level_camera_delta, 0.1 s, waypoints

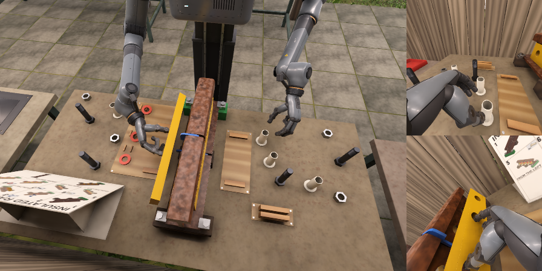R -139 671 370, 95 26 -19, -24 19 -95, 53, tips 8 0 123, 28 95 126, 6 44 67, -13 53 109. L 289 695 457, -51 83 -21, -37 1 93, 48, tips 17 -15 123, 26 -79 125, 6 -79 125, -13 -40 67. Base. Camera 795, 0 86 51, 100 0 0

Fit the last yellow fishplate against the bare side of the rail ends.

R502497501500500500485t511533500i497466499m500500500r500506503 L500500501500500500499t500499500i500500500m500500500r500500500
